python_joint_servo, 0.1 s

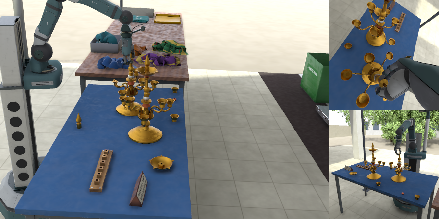R joints 14 15 99 65 109, 544 -90 318, 34 50 -79, -43 -67 -61, 23, tips 17 28 123, 22 63 124, 5 70 124. Torso joints 582. Base. Camera 260 -2043 931, 22 88 -42, 97 -22 4
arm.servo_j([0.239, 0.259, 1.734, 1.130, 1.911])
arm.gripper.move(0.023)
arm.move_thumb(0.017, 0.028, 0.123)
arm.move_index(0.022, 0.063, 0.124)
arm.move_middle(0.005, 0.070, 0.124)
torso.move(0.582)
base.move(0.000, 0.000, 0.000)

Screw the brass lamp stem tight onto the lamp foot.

arm.servo_j([0.222, 0.243, 1.760, 1.137, 2.190])
arm.gripper.move(0.008)
arm.move_thumb(0.017, 0.035, 0.121)
arm.move_index(0.021, 0.061, 0.123)
arm.move_middle(0.005, 0.064, 0.123)
